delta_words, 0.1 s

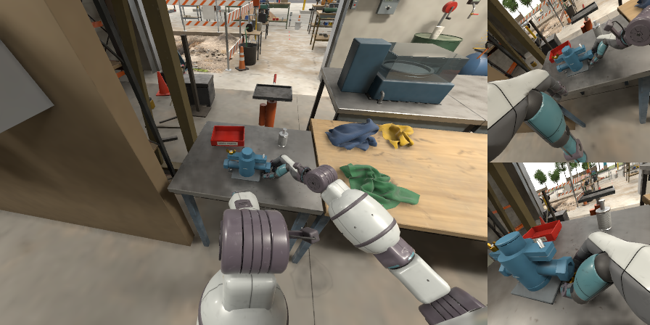R 105 604 534, -76 64 10, 13 -1 99, 6, tips 22 38 153, 24 75 155, 9 55 93. L 8 467 212, 0 100 0, 21 0 -98, 119, tips 21 13 152, 30 -130 154, 6 -130 154. Base. Head -12 45. Camera 623, 0 71 70, 100 0 0

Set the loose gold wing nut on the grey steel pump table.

R right 6 near 1 open 4t499498500i499503500m500500500 L right 0 B500500500 E500500
